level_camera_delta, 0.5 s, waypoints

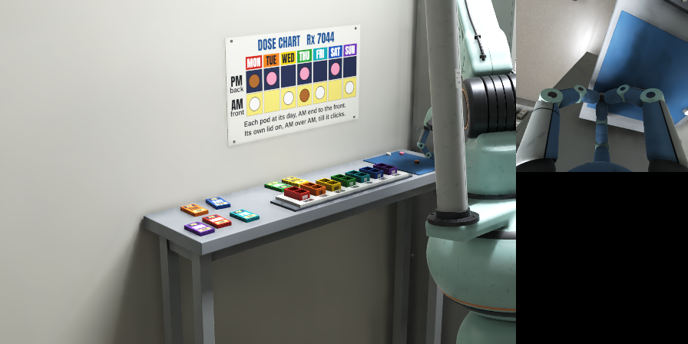R 486 543 1985, 0 100 1, -49 -1 87, 8, tips 0 -13 132, 11 6 132, -10 5 133. Base. Camera 1416, 0 28 96, 100 2 0

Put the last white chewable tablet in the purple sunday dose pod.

R433484459500500500492t500505497i493496495m507496495 B500500500
